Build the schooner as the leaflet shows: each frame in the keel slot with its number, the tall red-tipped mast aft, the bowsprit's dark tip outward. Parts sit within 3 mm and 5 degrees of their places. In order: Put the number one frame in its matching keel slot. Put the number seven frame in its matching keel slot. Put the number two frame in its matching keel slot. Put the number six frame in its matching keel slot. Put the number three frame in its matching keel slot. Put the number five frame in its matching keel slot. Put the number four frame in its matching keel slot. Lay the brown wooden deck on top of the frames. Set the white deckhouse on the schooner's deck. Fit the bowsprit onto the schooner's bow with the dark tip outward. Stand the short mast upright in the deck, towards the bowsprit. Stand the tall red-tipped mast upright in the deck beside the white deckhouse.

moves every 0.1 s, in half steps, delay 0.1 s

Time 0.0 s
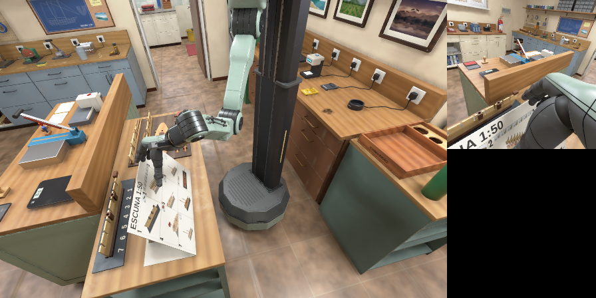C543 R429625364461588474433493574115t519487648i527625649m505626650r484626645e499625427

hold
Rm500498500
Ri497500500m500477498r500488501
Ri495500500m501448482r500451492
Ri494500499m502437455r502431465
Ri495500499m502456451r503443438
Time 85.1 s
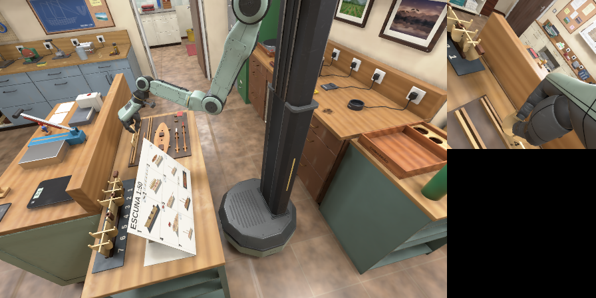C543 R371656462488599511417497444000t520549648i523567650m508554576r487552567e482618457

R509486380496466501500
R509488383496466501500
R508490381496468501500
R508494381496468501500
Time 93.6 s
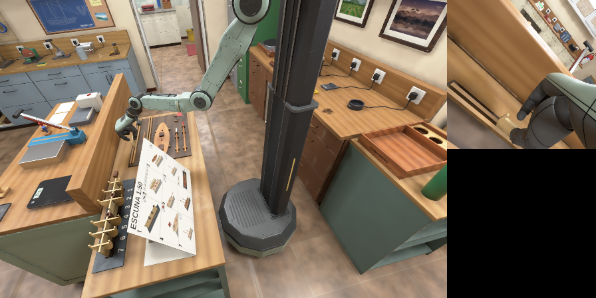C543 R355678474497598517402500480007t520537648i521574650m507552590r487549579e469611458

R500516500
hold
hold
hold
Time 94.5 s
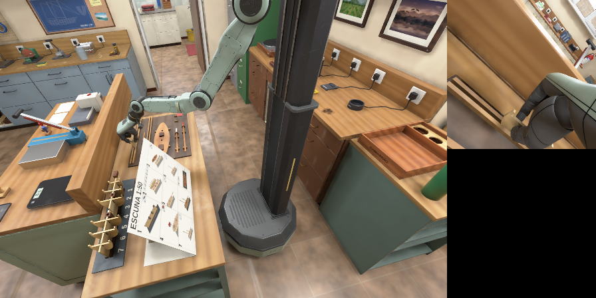C543 R355682474496598517402500480001t520542648i521571650m507552590r487549579e469611458

Rt500503500
Rt500504500i500496500
Rt500504500i500496500
Rt499500500i499500500
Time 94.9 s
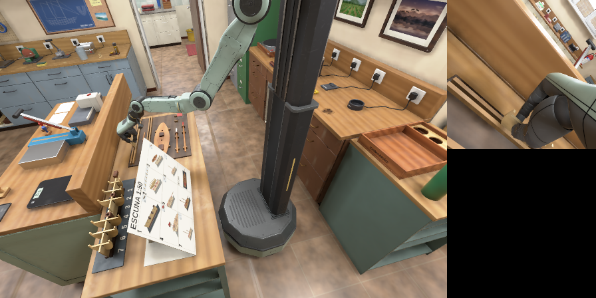C543 R355682474496598517402500480000t520545649i522567650m507552590r487549579e469611458

Rt500505498i501495498m500500498r500500499
Rt501511496i502489496m501499496r500500496
Rt502514495i503486495
R500492500m500500496r500500496
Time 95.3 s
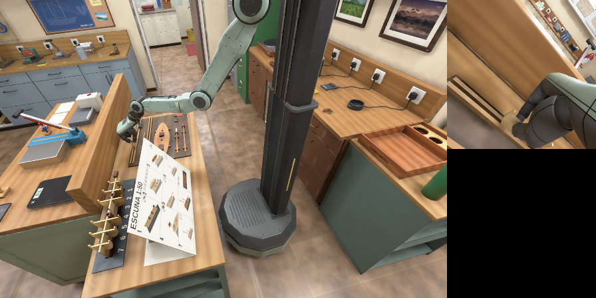C543 R355682474496598517402500480000t520546648i522566650m508552587r487549577e469611458

R500482500t501513496i502486495m500500496r500500497
R500468500m500500496r500500497
R500456500m500500496r500501497
R500446500
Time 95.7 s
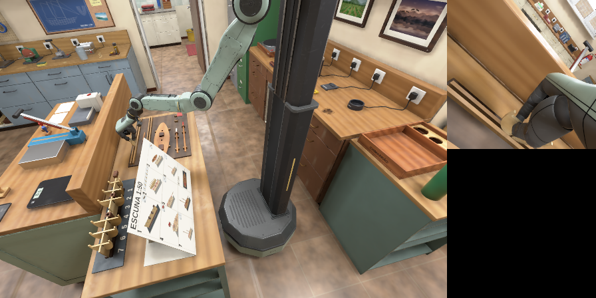C543 R355677474496598517402499480000t519547648i522565650m508552582r487549572e470611458

R500440500t502514495m500500496r500501497
R500446500
R500460500m500501497r500501497
R500476500
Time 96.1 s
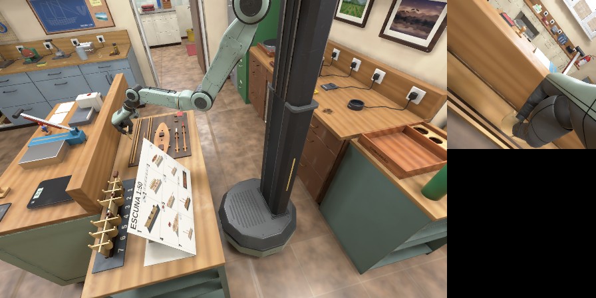C543 R355665474496598517402499480000t519547648i522565650m508552578r487550569e470612458

hold
Rm500501499r500501499
hold
hold
R502496486500494500500
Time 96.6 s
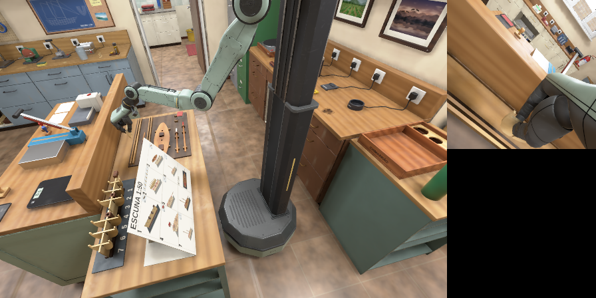C543 R355663474496598517402500480000t519547648i522565650m508554576r487552567e470612458

R506492468500488500500
R512486446498482501500
R516482428498474501500
R518476408498466501500t503513496
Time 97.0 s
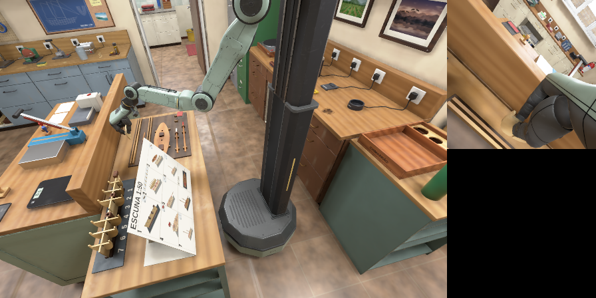C543 R356662467494598517404499472000t519547648i522565650m508554576r487552567e471613457

R521472396496462501500
R523474387496458501500
R523474385497456500500
R523476385496456501500
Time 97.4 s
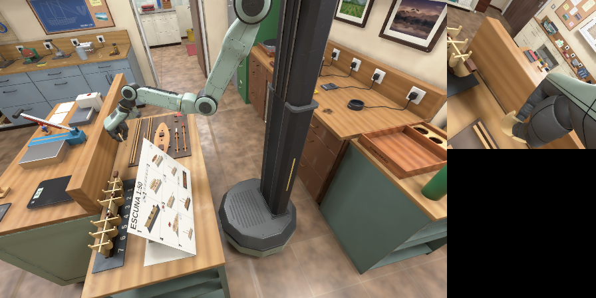C543 R360656445489599513415497447000t519547648i522565650m508554576r487552567e474615452

R522480383496456501500
R523486382496456501500
R523488382496456501500
R523496382496456501500
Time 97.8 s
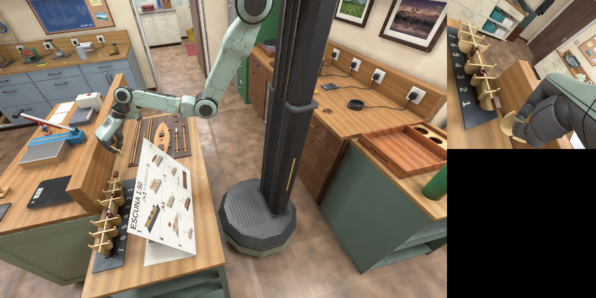C543 R366652419484599507438496422000t519547648i522565650m508554576r487552567e473614446

R522500380496456501500
R521504381496456501500
R522508383497456502500
R523510385497458502500
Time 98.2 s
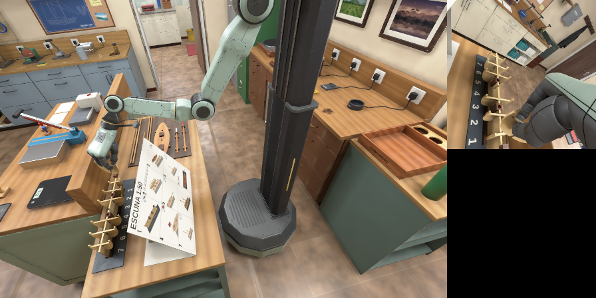C543 R371652393482598500467493406000t519547648i522565650m508554576r487552567e469611439

R521510389496460501500
R517510404496464501500
R514514422496470501500
R510522447496480501500
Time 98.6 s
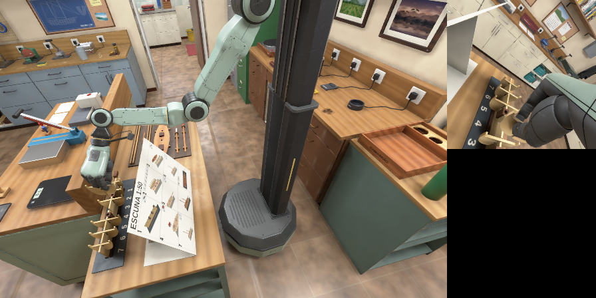C543 R375654369482598493496492400000t519547648i522565650m508554576r487552567e463606430

R507530470497488500500t504513495
R504532485
R501528494498498501500
R500518500
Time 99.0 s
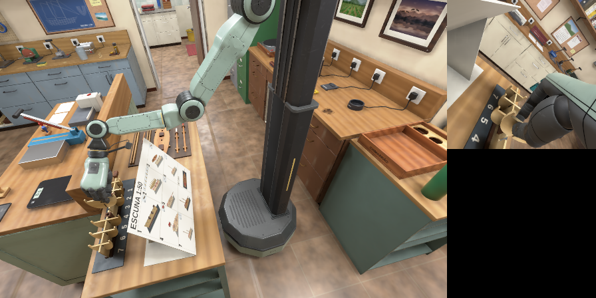C543 R377660361483598489507490401000t520547648i522565650m508554576r487552567e460603426

R500506500500500500500
hold
hold
R500508503500498503500
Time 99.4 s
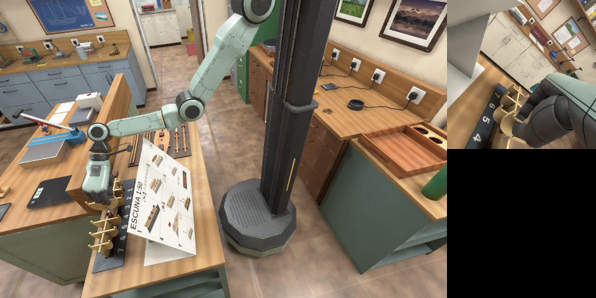C543 R377662360483598489508490401000t520547648i522565650m508554576r487552567e460602426

R498520504500496503500
R500530503500496500500
R498532501
R500530500
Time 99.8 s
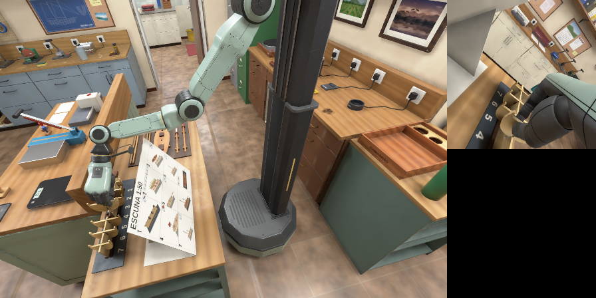C543 R377666361482598488510490401000t520547648i522565650m508554576r487552567e459602426

R500526500
R500526500
R500526500
R500526500
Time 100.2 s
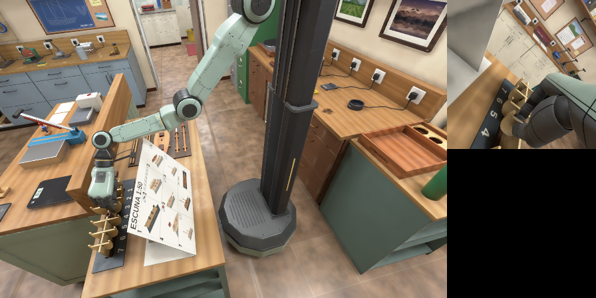C543 R377672361483598488510490401000t520547648i522565650m508554576r487552567e458600425

R500524500
R500514500
hold
hold
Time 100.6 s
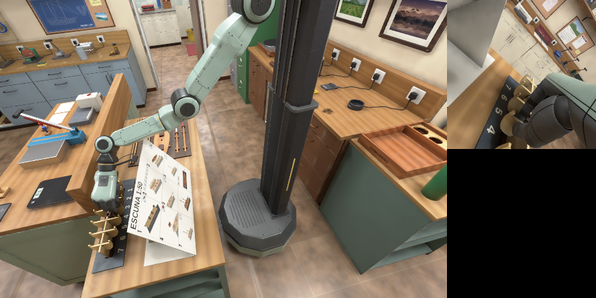C543 R377677361483598488510490401000t520547648i522565650m508554576r487552567e456599425

Rt503510497i502490496
Rt501503499i500497499
Rt500499500i500501500
hold
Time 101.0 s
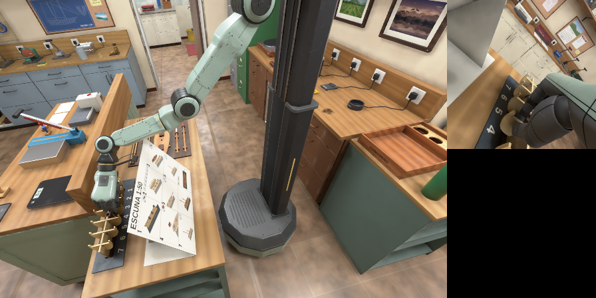C543 R377677361482598488510490401000t520546648i522566650m508554576r487552567e456599425

Rt500499500i500501500
hold
Rt500497500i499503500
hold
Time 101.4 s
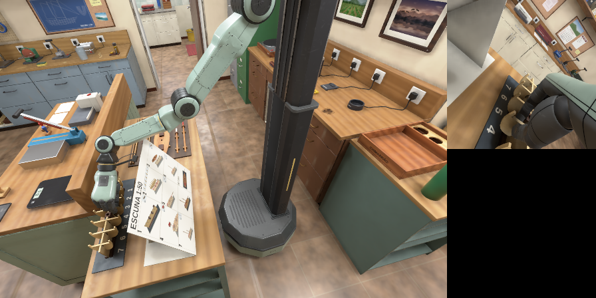C543 R377677361482598488510490401000t519544648i522567650m508554576r487552567e456599425

Ri499503500m500500502r500499502
Ri500502500r500498506
R500498500t500499500i500502500m500499508r500497509
R502488499503496500500m500499505r500498508
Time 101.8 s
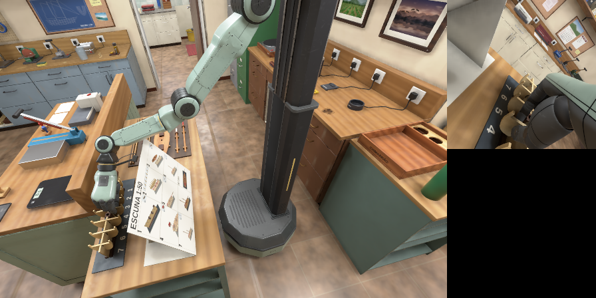C543 R377677361482598488510490401001t519542648i522571650m508554578r487550571e456599425

R503474500507492500500m500499508r500499506
R503460500510490500500m500500506
R504450499510488500500m500500505r500500502
R504446499510488500500
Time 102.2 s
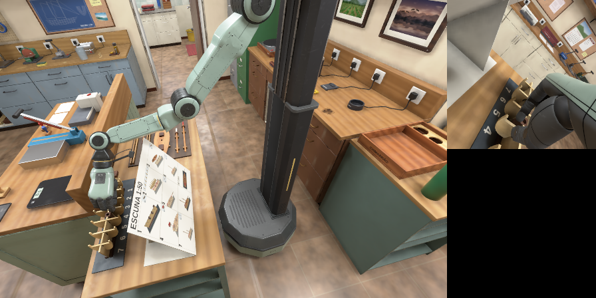C543 R377671361483598493516495401002t519541648i522572650m508552588r487548579e456599424

R503448500507492500500m500500501
R502458499504496499500
R502470499
R502484499
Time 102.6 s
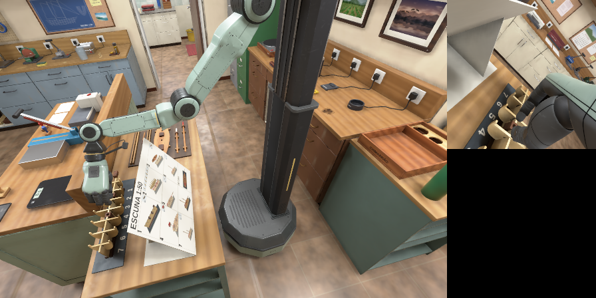C543 R378660361483598496521500402002t519541648i522572650m508552589r487548579e456599423

R500496500
hold
hold
hold
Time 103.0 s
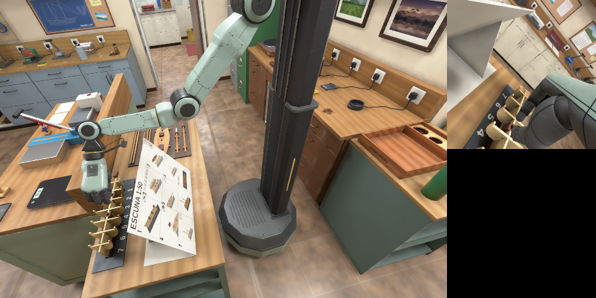C543 R378659361483598496521500402002t519541648i522572650m508552589r487548579e456598423

hold
hold
R502498516500506500500t500495500i499504500
R505496534501514502500t500492501i499508500
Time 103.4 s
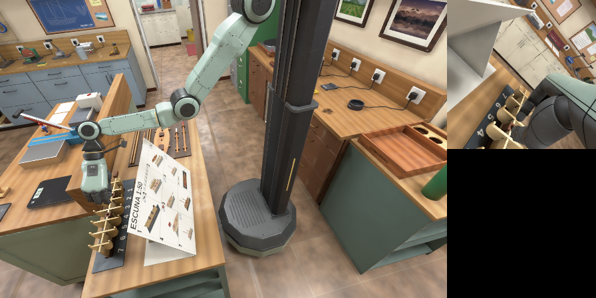C543 R378659361483598496521500402002t519541648i521572650m508552589r487548579e456598423

R511496557501522502500t500490501i498510500
R512492576502528503500t500489500i498511500
R513492593502534503500t500489500i499511500
R514492605504540505500t500489500i499511500
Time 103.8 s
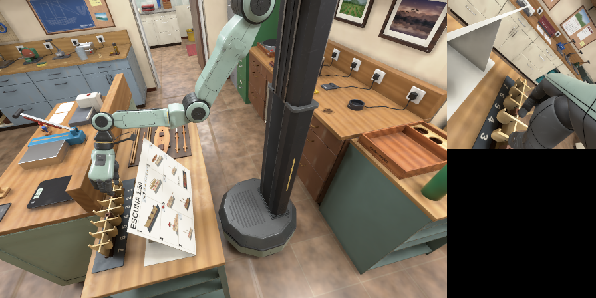C543 R380658375481598501503501400021t519528649i520584650m508552589r487548579e465607430

R517492612504544505500t500489500i500510500
R518492617504546505500t500489500i500510500
R518494619505546504500t500489500i500511500
R518498622505546504500t500489500i500511500
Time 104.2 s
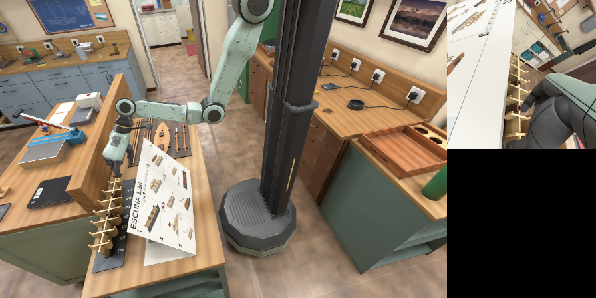C543 R383656401479597509470502405041t519515649i519598650m508552589r487548579e480617440

R516504624505548504500t500489500i500511500
R515510622505548504500t500489500i500510500
R516514621505546504500t500489500i500510500
R516518621505546504500t500491500i500508500
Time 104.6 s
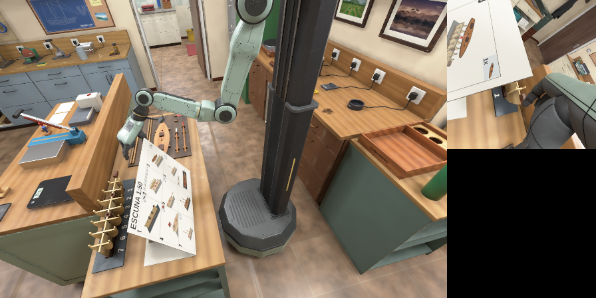C543 R387657428481596518438503421063t519500649i519613650m508552589r487548579e494622446

R516522621506548505500
R513524620506548505500
R513528620506546505500
R515530619506546505500
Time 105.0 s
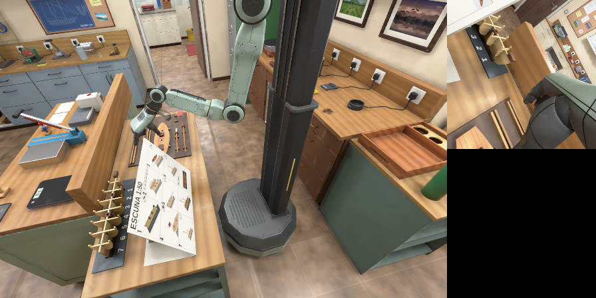C543 R391661454486595527415502448074t519493649i519619650m508552589r487548579e504625450

R513534610505542504500
R511542597504536505500
R507552572505526504500
R505560549504516502500
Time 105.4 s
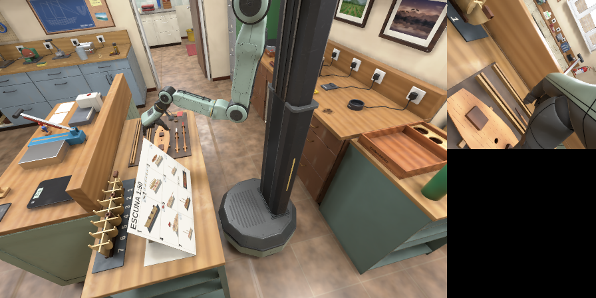C543 R394669477492594532403500475074t519493649i519619650m508552589r487548579e509626451

R502554526503508500500
R501542512503504500500
R500524503
R500510500500500500500
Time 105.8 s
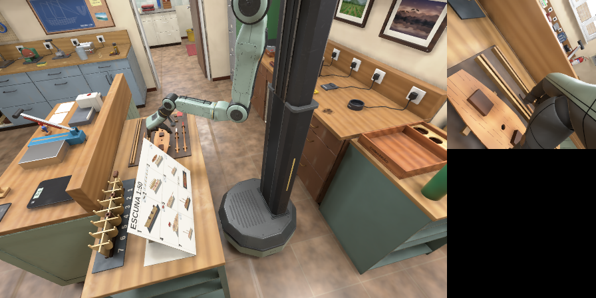C543 R394680482493594534402500481074t519493649i519619650m508552589r487548579e510626451

hold
hold
R498514501
R496528505
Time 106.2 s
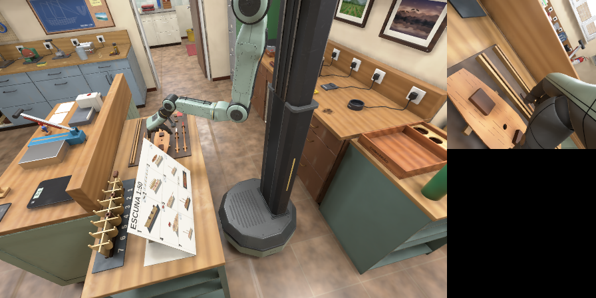C543 R394680482493594533402500480074t519493649i519619650m508552589r487548579e510626451

R496536505
R496534505
R499532506
R501528504
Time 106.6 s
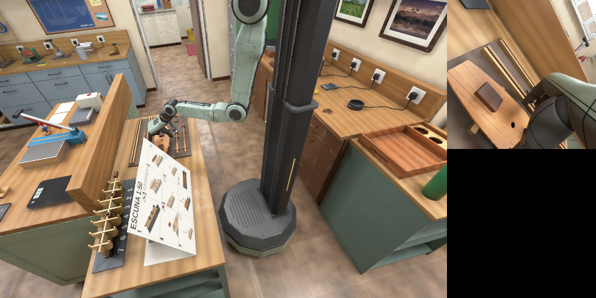C543 R393688484494594533402500480074t519493649i519619650m508552589r487548579e508625452

R500516503
hold
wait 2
Rt500502500i500499500
Rt500504500i500497500
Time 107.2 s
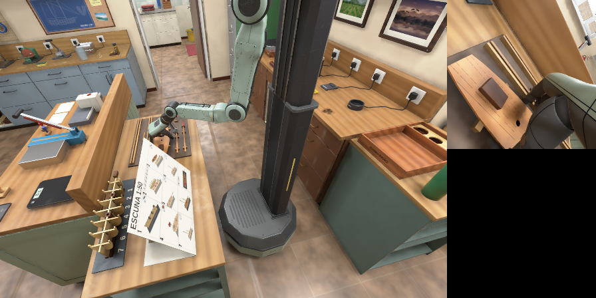C543 R393691484493594533402500480074t519493649i519619650m508552589r487548579e508625452

hold
Rt500503500i500497500
Rt500503500i500497500
Ri500497500
Rt500502500i500497500
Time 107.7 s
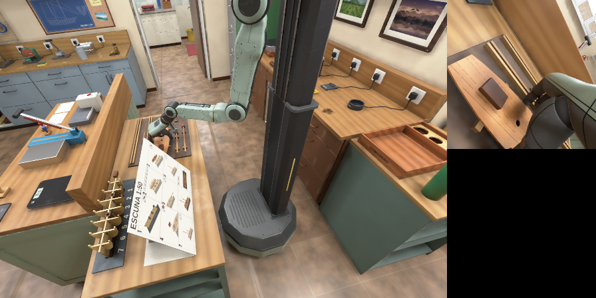C543 R393691484493594533402500480064t519499649i519613650m508552589r487548579e508625452

Rt500502500i500497500
Rt500503500i500497500
Rt501500500i500499500
Rt500505501i500496501m500500498r500500498
Rt500509501i500491501m500500496r500500496
R500494500t500510501i501490501
R500482500m500500496r500500496
R500466500t500510501m500500496r500500497
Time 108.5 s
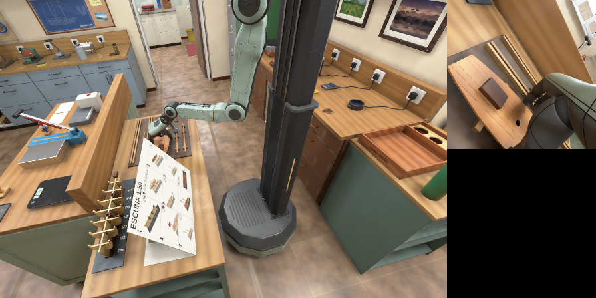C543 R393691484493594533402500480061t519501649i519610651m508552586r487548576e508625452

R500454500m500500496r500500497
R500452500m500500496r500501497
R500460500m500500496r500501497
R500474500
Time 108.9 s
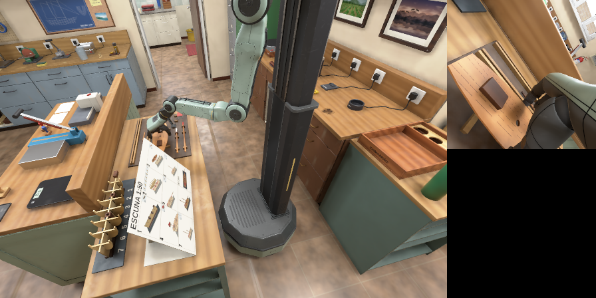C543 R393682484493594533402500480061t519501650i520610651m508553581r487549572e509625452

Rm500501497r500501497
R500498500
hold
Rr500502499
